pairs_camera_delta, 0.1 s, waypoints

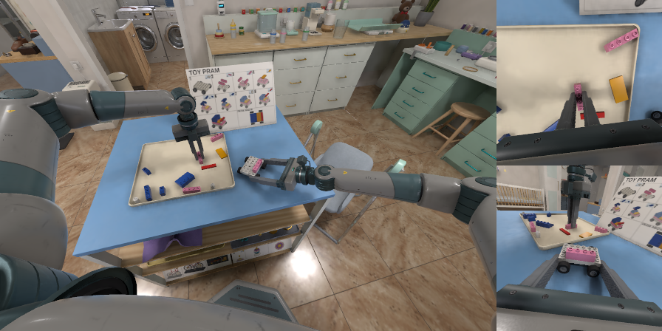R 42 17 725, -84 -9 54, 45 -67 58, 95. L -215 -41 770, 0 66 75, 94 -26 23, 15. Base. Head 12 49. Camera 1379, 0 -66 -75

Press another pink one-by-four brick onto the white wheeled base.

R: position x=+0 y=+1 z=+1 rotation rx=-0.3 ry=+0.1 rz=-0.4 grip=-10 | L: position x=+2 y=-23 z=-27 rotation rx=+0.1 ry=-0.3 rz=-0.4 grip=-15 | base forward=+0 left=-1 turn_left=-0.1 | head pan=-0.6 tilt=+0.0
